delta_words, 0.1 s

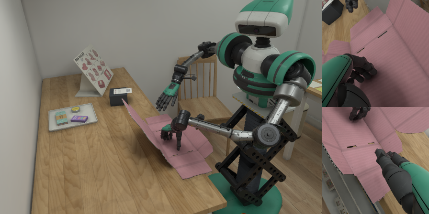R 50 703 1314, -1 100 -3, -61 -3 -79, 29, tips 55 104 74, 27 143 97, 4 153 102, -18 145 97, -40 123 85. L 45 737 1010, -2 100 2, 41 3 -91, 76, tips 15 -2 124, 21 -92 125, 4 -92 125, -13 -93 122, -28 -93 108. Base. Camera 1605, -1 47 88, 100 2 0

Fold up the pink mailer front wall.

R right 17 down 3 away 2 tipnear 3 ccw 2 tipleft 2 close 1t500500500i500500500m500500500r500500500 L down 9 close 1t499500500i500500500m500500500r500500500l500499499 B500500500
